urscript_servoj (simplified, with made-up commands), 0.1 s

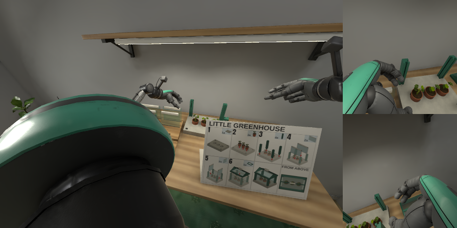R joints 94 3 -83 61 81 -40 70, 588 226 368, -12 73 -67, 99 15 -1, 35, tips 15 22 124, 24 72 125, 6 72 125, -10 40 66, -21 39 59. L joints -23 43 53 100 74 -62 29, 396 578 215, 47 -50 -73, -72 -70 1, 50, tips 15 -14 124, 24 -80 125, 7 -80 125, -10 -40 66, -22 -39 59. Torso joints 335. Base. Head 60 35. Camera 64 76 586, 39 70 -60, 86 -51 -4
right: servoj([1.6468, 0.0460, -1.4497, 1.0720, 1.4211, -0.7007, 1.2169])
right: rq_move(162)
right: set_thumb([0.015, 0.022, 0.124])
right: set_index([0.024, 0.072, 0.125])
right: set_middle([0.006, 0.072, 0.125])
right: set_ring([-0.010, 0.040, 0.066])
right: set_little([-0.021, 0.039, 0.059])
left: servoj([-0.3961, 0.7584, 0.9172, 1.7430, 1.3000, -1.0735, 0.5039])
left: rq_move(121)
left: set_thumb([0.015, -0.014, 0.124])
left: set_index([0.024, -0.080, 0.125])
left: set_middle([0.007, -0.080, 0.125])
left: set_ring([-0.010, -0.040, 0.066])
left: set_little([-0.022, -0.039, 0.059])
set_torso([0.335])
set_base([0.000, 0.000, 0.0000])
set_head([1.0398, 0.6183])

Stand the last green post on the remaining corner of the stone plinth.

right: servoj([1.6492, 0.0463, -1.4498, 1.0734, 1.4198, -0.7021, 1.2198])
right: rq_move(161)
left: servoj([-0.4935, 0.6998, 1.0815, 1.7648, 1.3738, -1.1596, 0.4036])
left: rq_move(123)
left: set_thumb([0.015, -0.015, 0.124])
left: set_little([-0.021, -0.039, 0.059])
set_base([0.000, 0.000, 0.0002])
set_head([1.0387, 0.6183])
